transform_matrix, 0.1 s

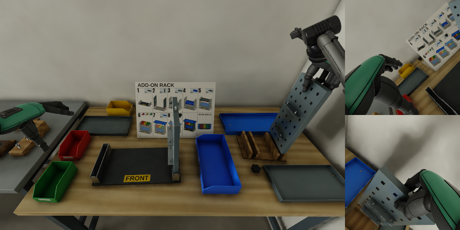R 592 -510 351, 1 0 -100, 8 -100 0, 11, tips 18 34 124, 19 61 126, 4 58 125, -13 54 121, -28 56 110. L 421 344 314, 36 -11 -93, -88 29 -38, 96, tips 15 12 123, 21 -106 124, 4 -106 125, -13 -107 122, -28 -104 102. Base. Head 0 38. Camera 98 0 633, 77 0 -64, 0 -100 0
right matrix: 0.997 0.076 0.008 0.592 0.076 -0.997 0.004 -0.510 0.009 -0.004 -1.000 0.351; gripper: 0.011; thumb: 0.018 0.034 0.124; index: 0.019 0.061 0.126; middle: 0.004 0.058 0.125; ring: -0.013 0.054 0.121; little: -0.028 0.056 0.110
left matrix: -0.307 -0.880 0.362 0.421 -0.952 0.286 -0.112 0.344 -0.005 -0.379 -0.925 0.314; gripper: 0.096; thumb: 0.015 0.012 0.123; index: 0.021 -0.106 0.124; middle: 0.004 -0.106 0.125; ring: -0.013 -0.107 0.122; little: -0.028 -0.104 0.102
base: 0.000 0.000 0.000
head: 0.000 0.662

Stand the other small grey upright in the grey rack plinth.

right matrix: 0.997 0.076 0.008 0.592 0.076 -0.997 0.004 -0.510 0.008 -0.003 -1.000 0.360; gripper: 0.001; thumb: 0.020 0.074 0.102; index: 0.020 0.033 0.112; middle: 0.004 0.047 0.119; ring: -0.012 0.050 0.119
left matrix: -0.307 -0.880 0.362 0.421 -0.952 0.285 -0.113 0.344 -0.004 -0.379 -0.925 0.314
head: -0.002 0.662
